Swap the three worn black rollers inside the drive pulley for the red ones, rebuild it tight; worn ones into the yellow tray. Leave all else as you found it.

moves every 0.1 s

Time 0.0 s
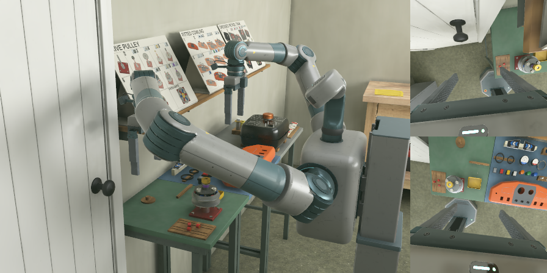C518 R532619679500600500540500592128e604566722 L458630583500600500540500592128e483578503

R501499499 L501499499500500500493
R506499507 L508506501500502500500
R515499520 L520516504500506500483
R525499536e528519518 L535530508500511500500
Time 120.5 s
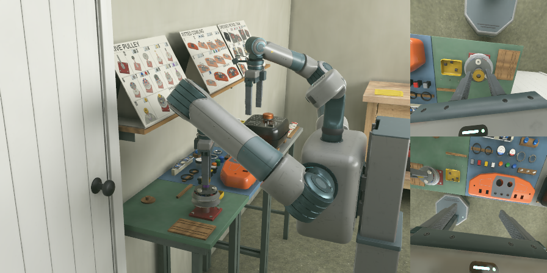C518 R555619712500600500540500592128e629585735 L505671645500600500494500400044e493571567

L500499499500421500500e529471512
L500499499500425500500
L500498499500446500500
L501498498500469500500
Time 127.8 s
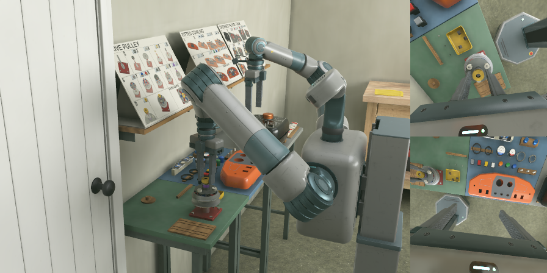C518 R555619712500600500540500592128e629585735 L505671645500600500576500435044e502562570

L501499499500522500460
L501499499500545500460
L500499499500563500462
L501499498500570499500
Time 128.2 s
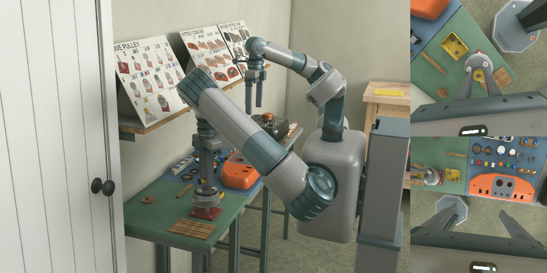C518 R555619712500600500540500592128e629585735 L505671645499600500548500412033e497566569

L501499498500572499500
L501499498500572499500
L501499499500572499500e479528495
L501499499500572499500
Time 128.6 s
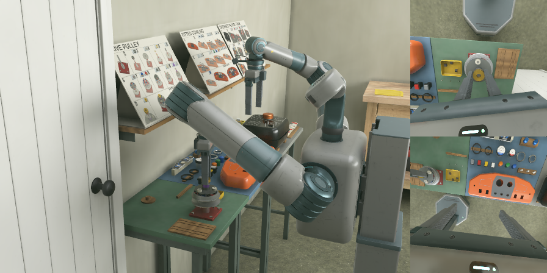C518 R555619712500600500540500592128e629585735 L505671645500600500480500402033e489575566

L501499499500572500500
L501499499500573500500
L501500499500573499500
L501500499500573499500e486526499
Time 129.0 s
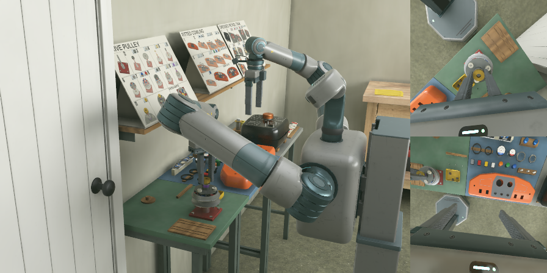C518 R555619712500600500540500592128e629585735 L504671645499600499411499455033e484583565

L501500500500572499500
L502500500501572499500
L502500500501572499500
L502500500500573499500
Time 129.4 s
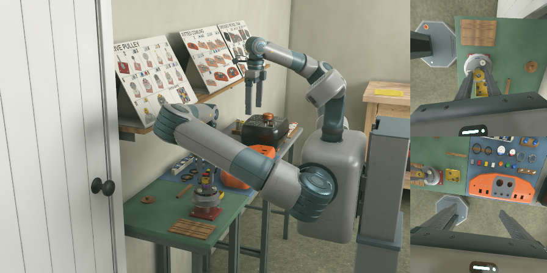C518 R555619712500600500540500592128e629585735 L504671645499600500405500533033e480591565

L502500499500573499500e492521501
L502500499500573499500
L502500499500572499500
L502500499500572499500
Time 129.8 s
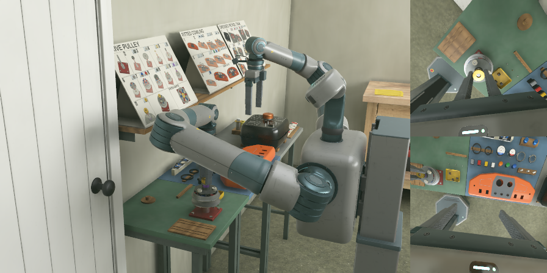C518 R555619712500600500540500592128e629585735 L504671645499600500458500591033e478597565

L503500499500568499500
L503500499500564499500
L503500499500560500500e497514503
L503500499499559500500
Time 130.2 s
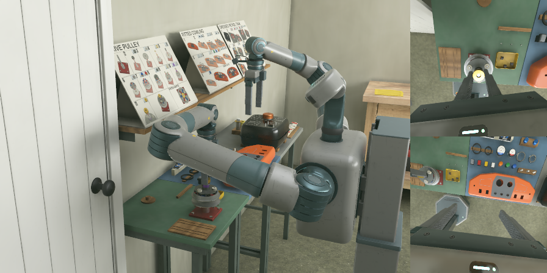C518 R555619712500600500540500592128e629585735 L504671645500600500528500596033e476603565

L502500498499559500500
L501500499500557500500
L501499500500541500500
L501499500500524500500
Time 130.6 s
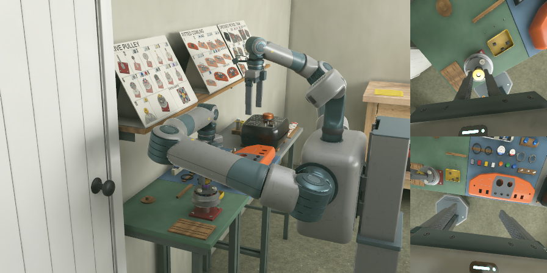C518 R555619712500600500540500592128e629585735 L504671645500600500577500564034e475606565

hold
hold
hold
hold
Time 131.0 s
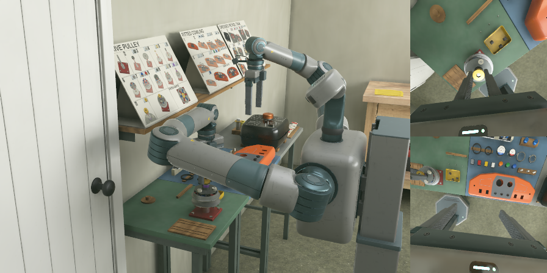C518 R555619712500600500540500592128e629585735 L504671645500600500582500557033e475607566

L501499499500501500519
hold
hold
hold
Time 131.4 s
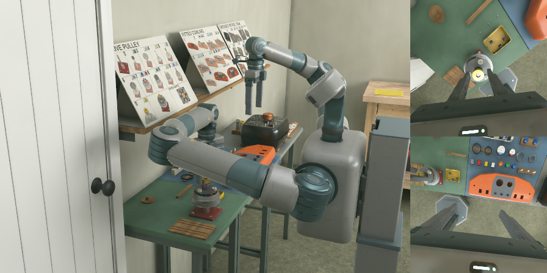C518 R555619712500600500540500592128e629585735 L505671645500600500583500556052e475607566

L501494498
L503483497
L512472494501500500512
L526464488e506475497
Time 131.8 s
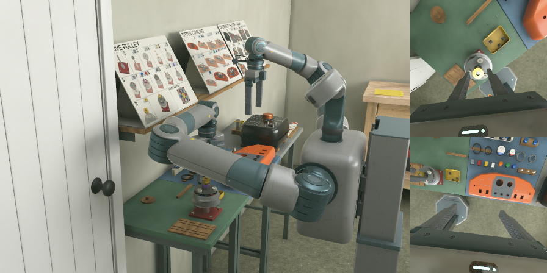C518 R555619712500600500540500592128e629585735 L505667645500600500583500556058e476605565

L541460481500500500521e509469498
L552458476
L556459475500500500511
L553462476
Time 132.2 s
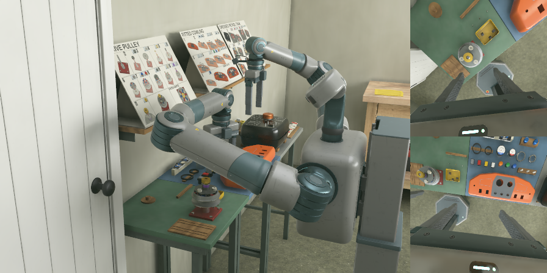C518 R555619712500600500540500592128e629585735 L520655639499600500583500556090e479594565

L543469480
L528480486
L515489492
hold
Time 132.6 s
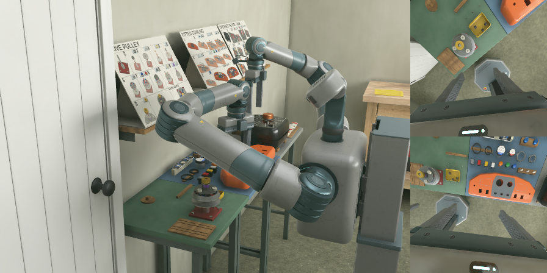C518 R555619712500600500540500592128e629585735 L530647634499600501583500556090e482587565

hold
L501499498
hold
hold
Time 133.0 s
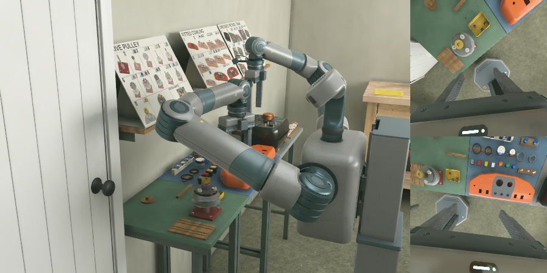C518 R555619712500600500540500592128e629585735 L531647634500600500583500556090e482587565

hold
hold
hold
hold
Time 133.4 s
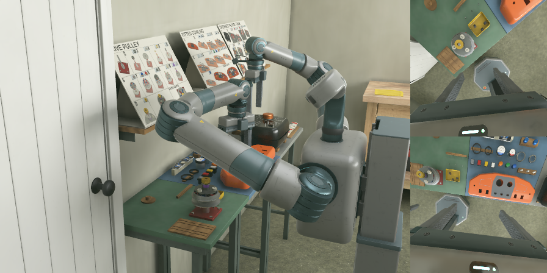C518 R555619712500600500540500592128e629585735 L531647634500600500583500556090e482587565

done
